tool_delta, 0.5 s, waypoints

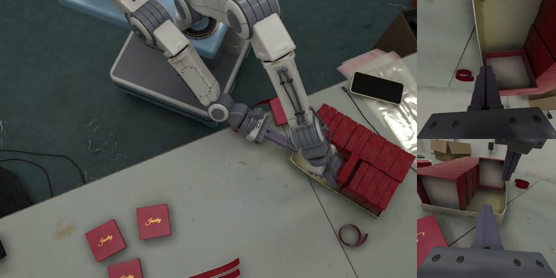R 238 1063 288, 88 22 -43, -44 0 -90, 0. L 330 1029 183, 47 82 -32, 56 0 83, 1. Camera 1096, -1 96 28, 100 1 0

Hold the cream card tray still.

R496500500500499500500 L508500512500500500499
